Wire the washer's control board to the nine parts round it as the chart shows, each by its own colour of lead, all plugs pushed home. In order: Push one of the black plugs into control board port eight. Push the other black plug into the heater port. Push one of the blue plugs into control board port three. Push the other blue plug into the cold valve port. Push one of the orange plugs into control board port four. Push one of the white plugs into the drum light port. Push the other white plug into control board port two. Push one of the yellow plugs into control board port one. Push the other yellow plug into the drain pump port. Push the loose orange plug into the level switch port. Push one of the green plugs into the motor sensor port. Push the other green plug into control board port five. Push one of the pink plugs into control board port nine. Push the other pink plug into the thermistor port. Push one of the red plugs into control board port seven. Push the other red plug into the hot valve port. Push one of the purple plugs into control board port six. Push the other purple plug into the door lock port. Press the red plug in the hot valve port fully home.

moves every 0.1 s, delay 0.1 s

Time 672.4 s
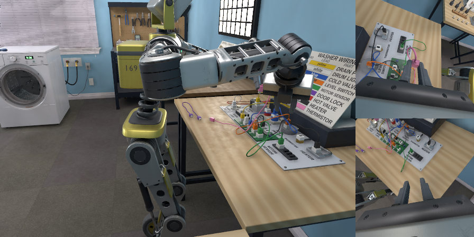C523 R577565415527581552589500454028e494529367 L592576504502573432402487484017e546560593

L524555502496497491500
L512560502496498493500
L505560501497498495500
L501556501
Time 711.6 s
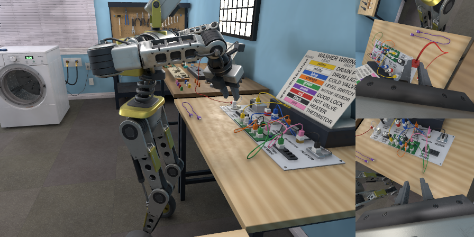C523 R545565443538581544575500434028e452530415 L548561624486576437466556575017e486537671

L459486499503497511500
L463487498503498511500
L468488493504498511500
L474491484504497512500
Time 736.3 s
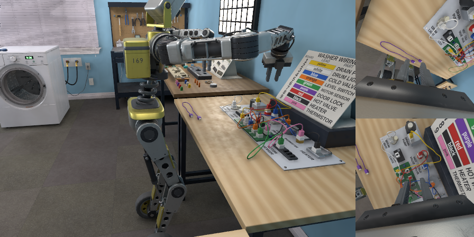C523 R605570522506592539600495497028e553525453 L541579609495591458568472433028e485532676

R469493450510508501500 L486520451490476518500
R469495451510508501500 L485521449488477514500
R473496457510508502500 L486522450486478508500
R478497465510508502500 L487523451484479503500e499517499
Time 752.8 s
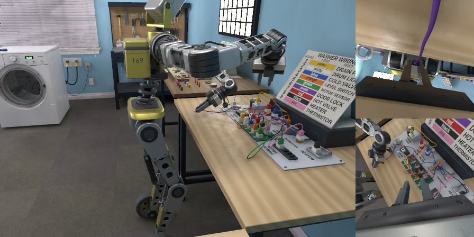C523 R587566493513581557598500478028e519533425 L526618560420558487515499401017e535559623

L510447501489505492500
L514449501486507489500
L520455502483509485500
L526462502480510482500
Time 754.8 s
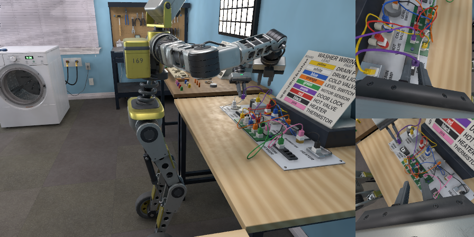C523 R587566493513581557598500478028e519533425 L588606566511582444402499481017e527556643

L499525499
L499508500
hold
L500500500500500500500
hold
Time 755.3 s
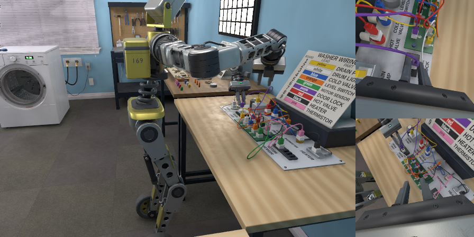C523 R587566493513581557598500478028e519533425 L588614566511582444402500481017e525562642

L500502500
L500504500
L500506500
L500506500
L500506499
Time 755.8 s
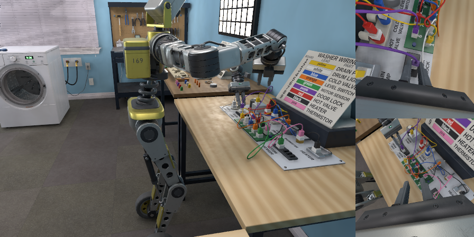C523 R587566493513581557598500478028e519533425 L588616566511582444402500481017e525562641

L500509498501500500500e502500497
L500513497502500500500
L501514496
L501514496502500501500
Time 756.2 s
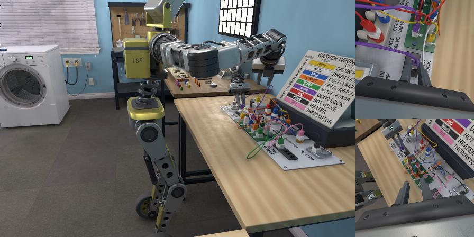C523 R587566494513581557598500478028e519533425 L588617566511582444402500481017e526562641

L501509496
L500504498500500500500
L500500500498500499500
L500499500
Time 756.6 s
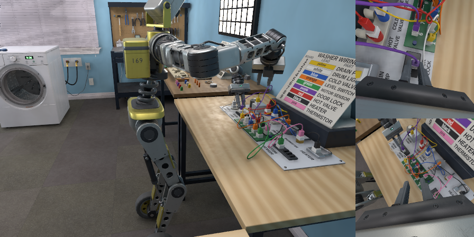C523 R587566493513581557598500478028e519533425 L588618566511583445402500481017e526563640

hold
hold
hold
L500498499500500500511
hold
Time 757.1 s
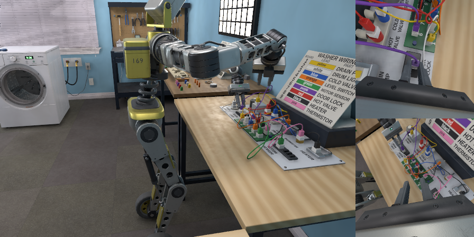C523 R587566493513581557598500478028e519533425 L588618566511582444402500481017e525563641

L500499500
hold
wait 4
L499501500
hold
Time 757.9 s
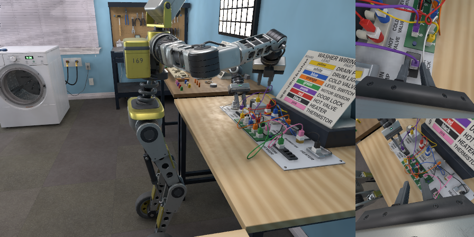C523 R587566493513581557598500478028e519533425 L588618566511582444402500481028e525563641

L500501500
hold
L500500500
R502501502500499500526 L500498501502500501500
R510504513499495500500 L498489508511500502500
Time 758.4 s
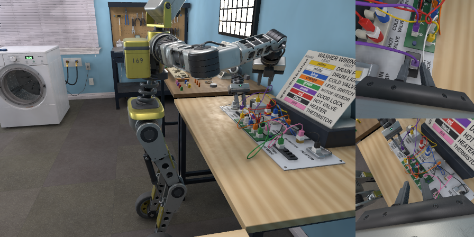C523 R587566493513581557598500478028e519533425 L588618566511582444402500481028e525563641

R520507525499491500500 L497479514521500504500
R528510535499489500500 L498478515526500505500
R532512540499490500500 L498478513526499505500
R533513542499491500500e547495536 L499465507517497503500e513466488
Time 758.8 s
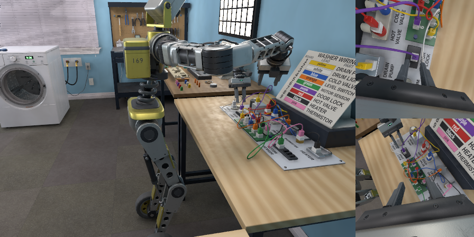C523 R595569503506582557599500490054e532532432 L587611571507594467402500481028e531552638

R534513543500491500500 L499452501506493500500e506468498
R534513544500492499500 L498450494500485496500e501473504
R533516543500492500500 L497456487498476493540e500476504
R533519541500491500500 L496468479497470492540
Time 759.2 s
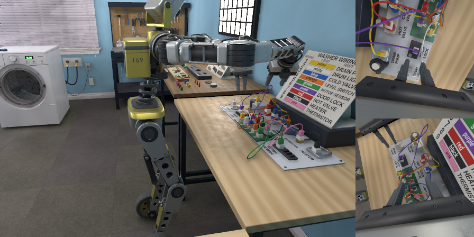C523 R610575522498582557600500504054e552530450 L586593571510598482405504469028e534539636

R531522538500491499500 L495479473495468491540
R522529527501493499500 L494488469493467491529
R511535517501495499500 L493494468491467490500
R503537516 L494499469489468490500
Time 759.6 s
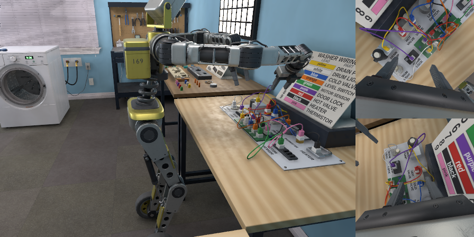C523 R622585538490582556599501517054e564537473 L584582560531594485431511429090e535533634

R499537521e503516517 L495502473487470490500
R497535524500500500500e502514519 L496509481488474491500
R496531521 L497513487490480493500
R497519512 L498509493494489496500
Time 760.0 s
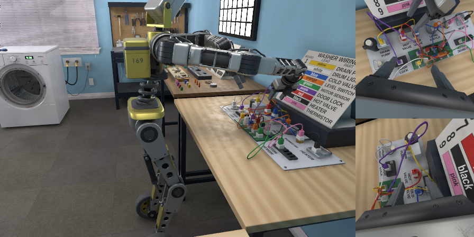C523 R622601547489582557598500519054e565544482 L582583549551585488470504405090e538536626

R499506504
hold
hold
hold
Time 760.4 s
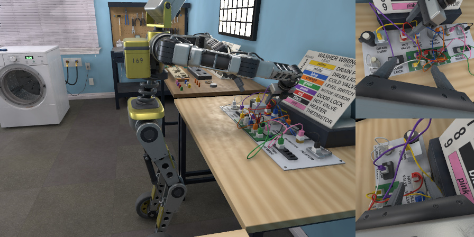C523 R621606550489582557598500519054e565547484 L581586547556582489480500402090e539538624

hold
L500500500
R501499500
hold
R500499500
hold
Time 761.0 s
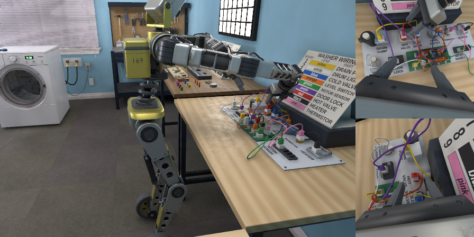C523 R621606550489582557598500519054e565547485 L581586547555582489480500402090e539538625

hold
R499508505
R497516511499500500492
R497520513
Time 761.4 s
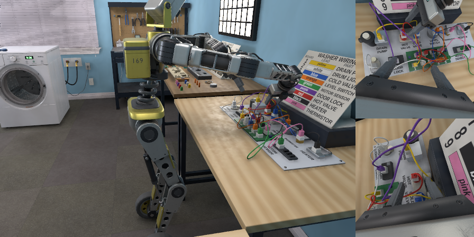C523 R621608551489582556598500519054e565547485 L581586547555582489480500402090e539538625

R497518512500500500500
R498510507
R499503503
hold
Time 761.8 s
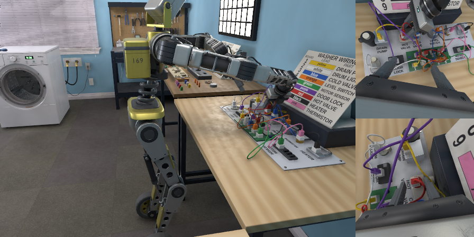C523 R620614556489582556598500519046e565551490 L581586547555583489480500402090e539538625

R500500500500500500494
hold
hold
hold
R500500500500500500460
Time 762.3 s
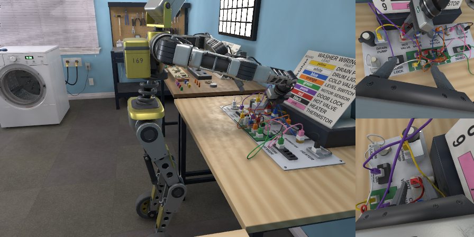C523 R620614556489582556598500519040e565551490 L581586547555582489480500402090e539538625

hold
hold
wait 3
R500502501499500500500
R500505502
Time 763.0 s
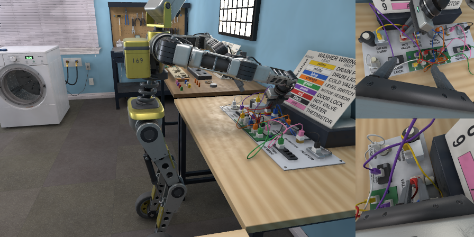C523 R620614556489582556598500519017e565551490 L581586547555582489480500402090e539538625

R500509503498500499500
R499512503
R499511503498500500500
hold
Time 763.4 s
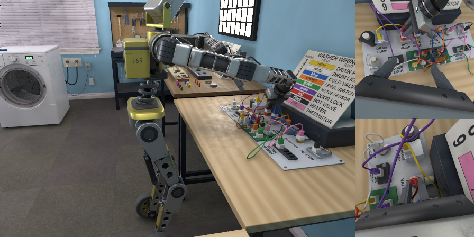C523 R620614556490583555598499519017e565551491 L581585547556582489479500402090e539538624

R499507502500500500500
R500504501
R500502500501500501500
R500500500
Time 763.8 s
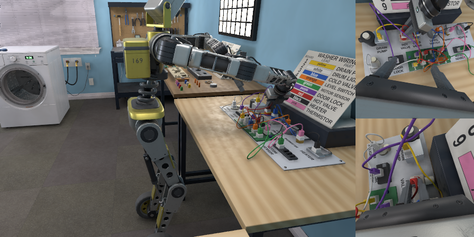C523 R620614556490583555598500519017e565551490 L581586547555582489480500402090e539538625

R500500500501500500500
hold
hold
R500500500500500500511
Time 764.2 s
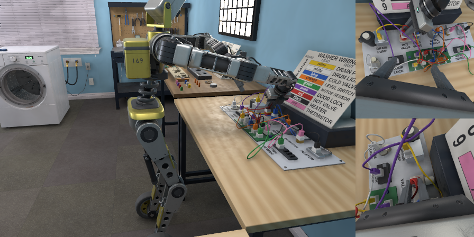C523 R620614556489582556598500519017e565552490 L581586547555583489480500402090e539538625

hold
hold
hold
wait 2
R501488492489500498500
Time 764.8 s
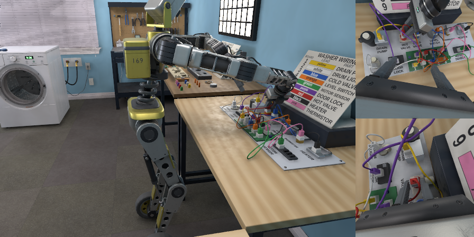C523 R620614556489582556598500519028e565552490 L581586547555582489480500402090e539538625

R503478485477500496500e507465505
R503476484473500495500
R502477487475501495500
R502464490484504497500
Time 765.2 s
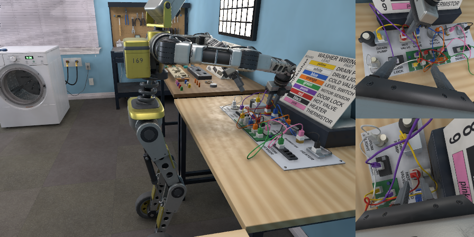C523 R621607551494594532598500519028e567540492 L581586547555582489480500402090e539538625

R500450491494508498500
R498450480499515497500e495466469
R497458465501522496540e491466456
R495470453502525497540e485476447
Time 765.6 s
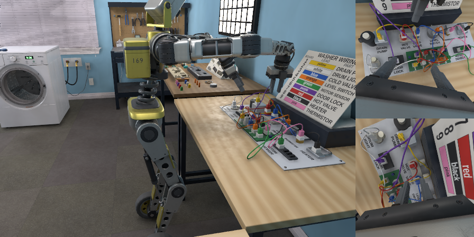C523 R621588545502598518600497506028e566527487 L581586547555582489480500402090e539538625

R492481448502525497540e480486444
R489489445503525496523e475492443
R486492444504525496500e470497444
R481495445505524497500e465502446
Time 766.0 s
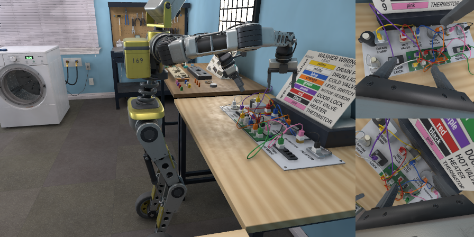C523 R618578522516597519594491468090e558519462 L581586547555582489479500402090e539538625

R476498448505524496500e460505449
R471501452506525496500
R468503456508526496500
R466508462510528496500
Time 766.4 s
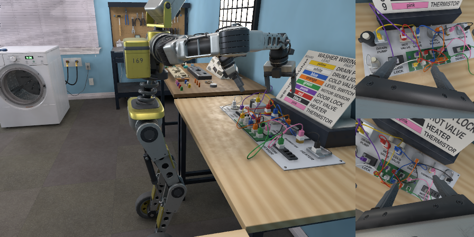C523 R608577499529594518575490435090e540522439 L581586547555583489479500402090e539538625

R466514469511528496500
R475524479509521496500
R486530489506514498500
R494521496503507500500
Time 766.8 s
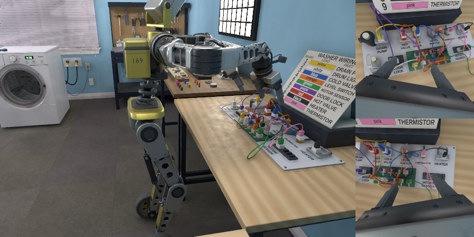C523 R594583486543588519544498410090e519533425 L581586547555582489479500402090e539538625

R498508499501502500500
hold
hold
hold
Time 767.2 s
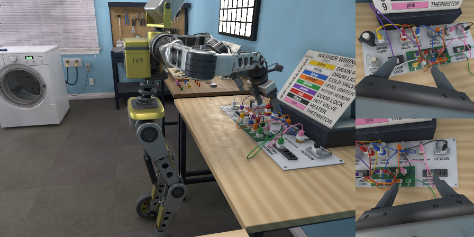C523 R593589484544588518538500408090e517534424 L581586547555582489480500402090e539538625

hold
hold
hold
hold
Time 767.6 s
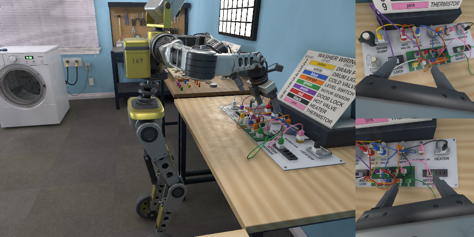C523 R593589484544588518538500408090e517534424 L581586547555582489480500402090e539538625

hold
hold
hold
hold
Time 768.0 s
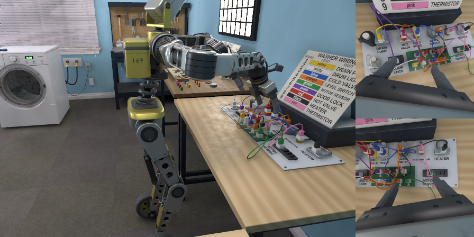C523 R593589484544588518538500408090e517534424 L581586547555582489480500402090e539538625

done
